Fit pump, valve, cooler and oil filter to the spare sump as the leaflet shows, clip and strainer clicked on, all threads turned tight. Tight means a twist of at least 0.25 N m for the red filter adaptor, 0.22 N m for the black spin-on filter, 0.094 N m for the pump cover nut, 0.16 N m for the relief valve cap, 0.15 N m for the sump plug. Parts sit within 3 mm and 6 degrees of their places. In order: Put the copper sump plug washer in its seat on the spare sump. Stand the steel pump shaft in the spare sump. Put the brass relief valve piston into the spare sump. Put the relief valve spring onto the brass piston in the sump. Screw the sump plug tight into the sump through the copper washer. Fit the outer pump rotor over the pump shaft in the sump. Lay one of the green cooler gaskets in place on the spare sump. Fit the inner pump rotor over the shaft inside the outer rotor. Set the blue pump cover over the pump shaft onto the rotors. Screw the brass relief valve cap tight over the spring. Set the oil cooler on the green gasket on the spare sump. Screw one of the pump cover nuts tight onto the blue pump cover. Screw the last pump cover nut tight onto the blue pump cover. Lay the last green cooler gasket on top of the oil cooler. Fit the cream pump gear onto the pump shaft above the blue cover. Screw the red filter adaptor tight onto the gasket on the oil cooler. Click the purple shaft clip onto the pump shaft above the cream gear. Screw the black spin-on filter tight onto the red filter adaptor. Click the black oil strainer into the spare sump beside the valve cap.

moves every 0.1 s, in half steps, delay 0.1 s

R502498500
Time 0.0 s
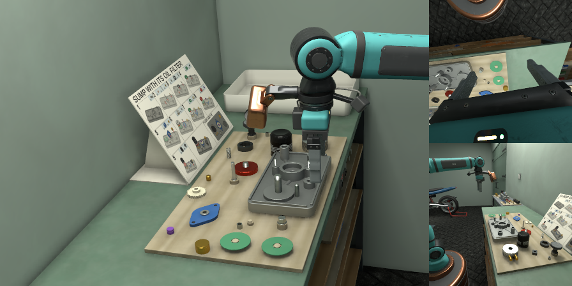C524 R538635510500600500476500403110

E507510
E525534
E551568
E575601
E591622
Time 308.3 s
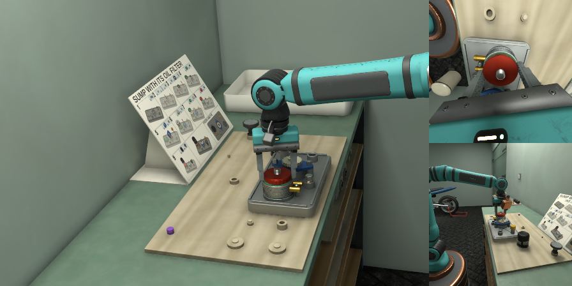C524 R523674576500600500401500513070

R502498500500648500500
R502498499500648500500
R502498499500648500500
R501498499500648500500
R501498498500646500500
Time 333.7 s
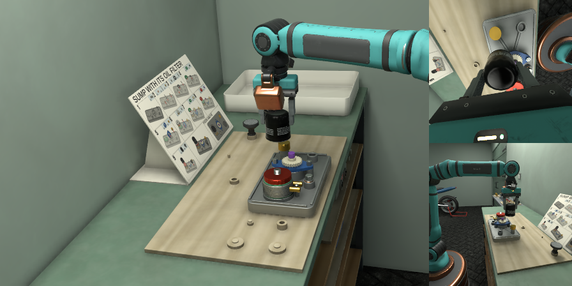C524 R527652609500600501598500479066

R482498350498384500500
R484500366498408500500
R487504389500428500500
R491514421500452500500
R496522451500472500500
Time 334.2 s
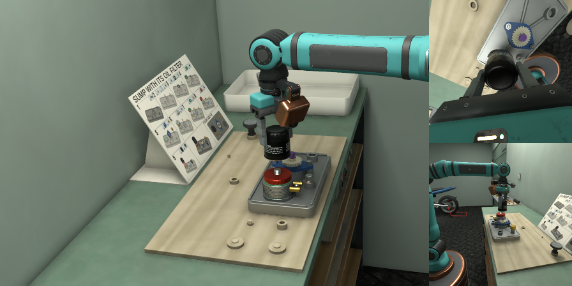C524 R524652582500600500586500550066

R499522477499486502500
hold
hold
hold
hold
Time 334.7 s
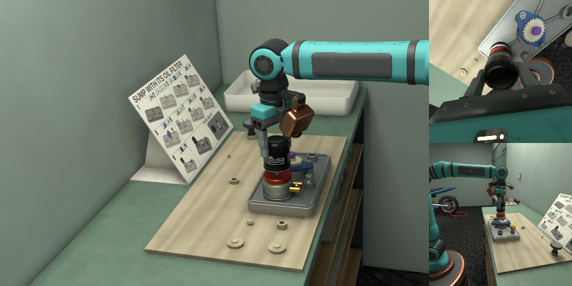C524 R523656576500600500579500561066

hold
R501500498
R501502498
R501504498
R501506498
R501508498
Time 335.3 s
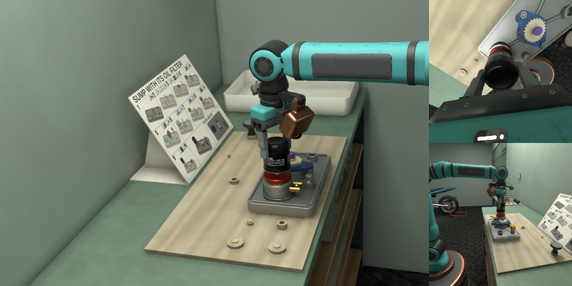C524 R523657576500600500579500561066

R501510498
R501510498
R501510498
hold
hold
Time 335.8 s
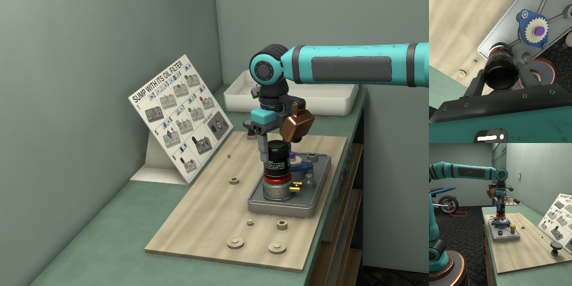C524 R523659576500600500579500561066

hold
R501502498500544500500
R501502498500590500500
R501502498498628499500
R501502498498644499500
R501502498498650499500
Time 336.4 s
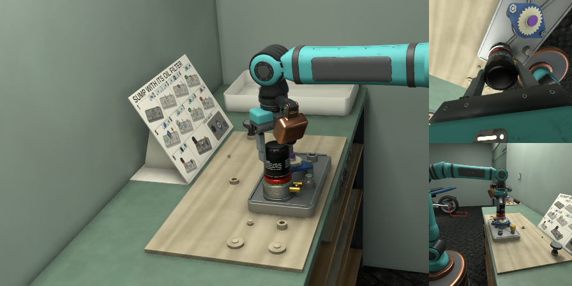C524 R523659576500600500595500531066

R500502498498652500500
R500502498498654500500
R499502498500654500500
R499502498500654500500
R499502498500654500500
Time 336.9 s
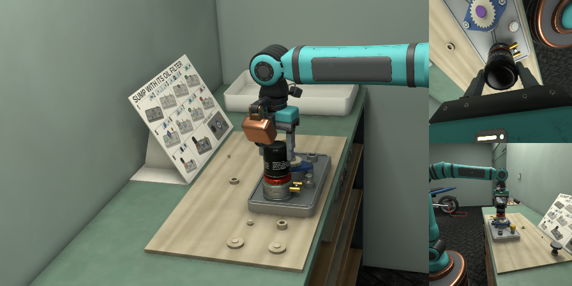C524 R523659576500600500584500446066

R498502499500654500500
R498502499500654500500
R498502499500654500500
R498502500500652500500
R498502500500652500500
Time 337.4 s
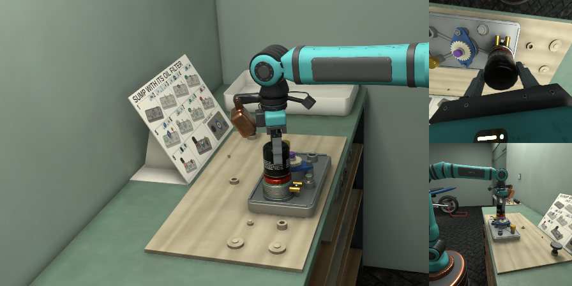C524 R523659576500600500488500401066

R500502500498652501500
R500502500498654501500
R500502500498654501500
R500502500499654502500
R500502500499654502500
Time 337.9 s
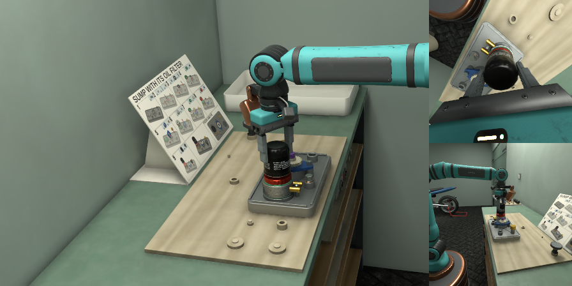C524 R523659576500600500410500457066

R500502500500654502500
R500502502500654500500
R500502502500654500500
R501502502500654500500
R501502502500654500500
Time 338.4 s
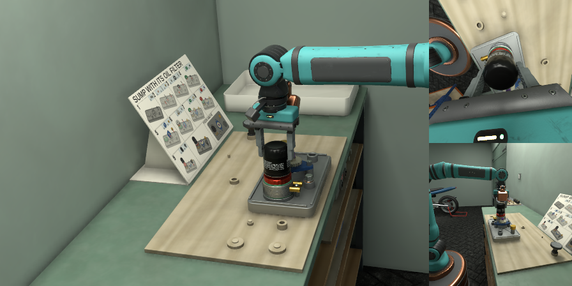C524 R523660576500600500411500545066

R501502501500652500500
R502502501500652500500
R502502501500646500500
R502502500500608500500
R502502500500566500500
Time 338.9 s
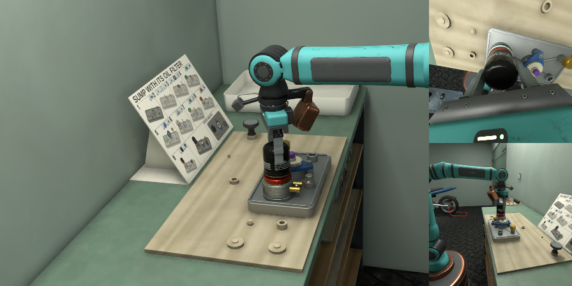C524 R523660576500600500500500600066

hold
hold
hold
hold
R502496499500500500500
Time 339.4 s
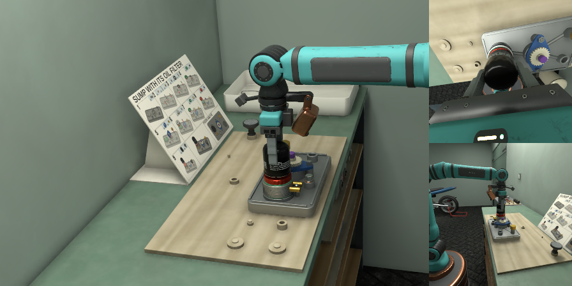C524 R523660576500600500528500596066

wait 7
R502496499500492500510
R502500499500456500500
R502502499500414500500
R501504498500380500500
R502502498500364500500
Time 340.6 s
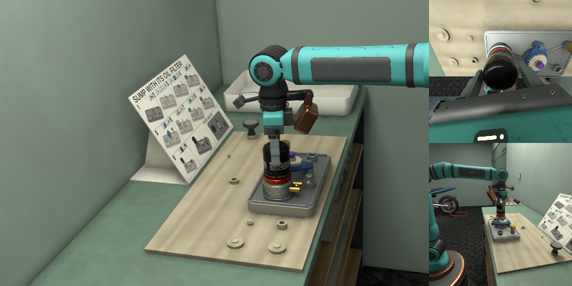C524 R523660576500600500511500599076

R502498498500356500500
R502498499502354500500
R503498499502354501500
R504498498502354501500
R503498497500354500500
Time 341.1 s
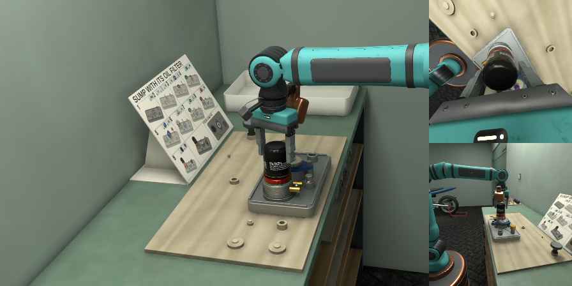C524 R523660576500600500421500561076

R502498499500354500500
R502498499500354500500
R502498500500354500500
R502496498500354500500
R502496498500354500500
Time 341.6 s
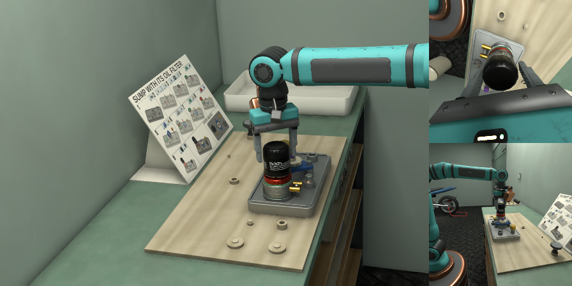C524 R523660576500600500405500469076

R501496498499352502500
R501498498499352502500
R501498499499352501500
R502498499500354500500
R502498499500354500500
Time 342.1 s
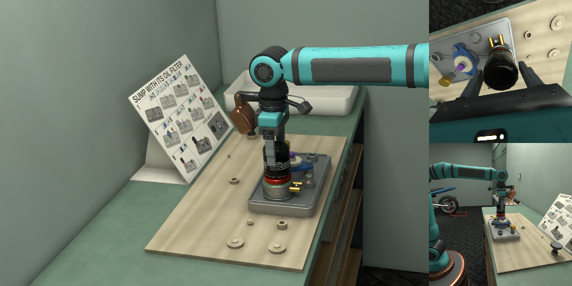C524 R523660576500600500473500404076

R502498500500354500500
R502498498500354500500
R502498498500354500500
R501498498500354500500
R501498498500354500500
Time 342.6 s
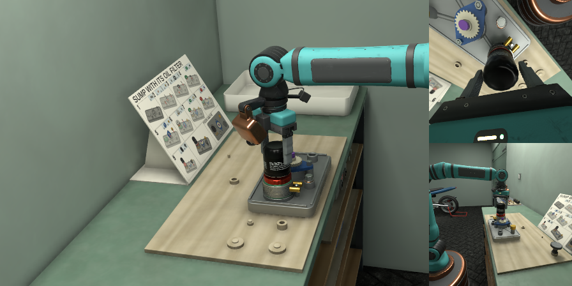C524 R523660576500600500564500423076

R501498499500354500500
R502498499500354500500
R502498499500354500500
R502498500500354500500
R502498500500352500500
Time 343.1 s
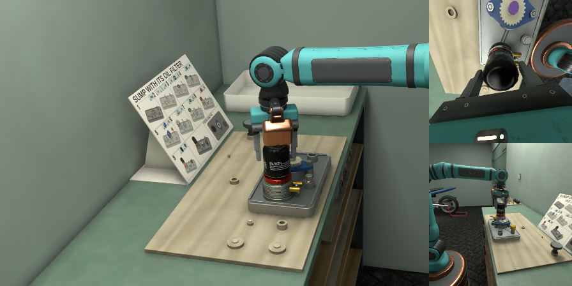C524 R523660576500600500600500510076

R502498498500360500500
R501496498500396500500
hold
R501496499500474500500
hold
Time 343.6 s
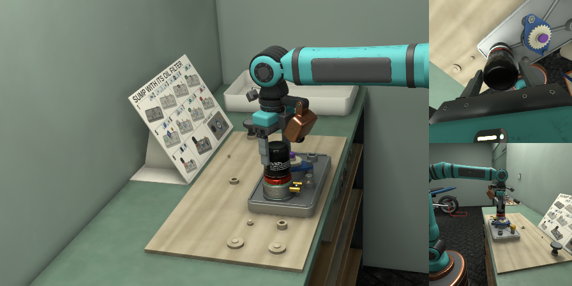C524 R523660576500600500569500573076

hold
hold
R502498499500544500460
R502498499500588500460
R501498499500624500460
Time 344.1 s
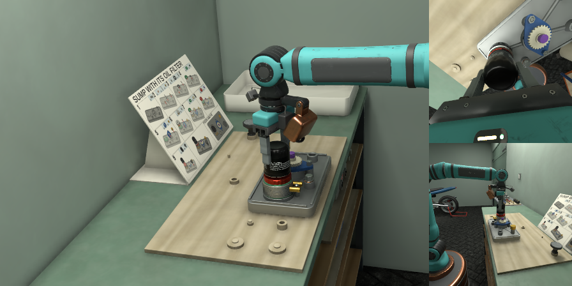C524 R523660576500600500572500569066

R501498498500640500490
R501498498500644500490
R503498499500646500490
R502498498500646500500
R502498498500646500500
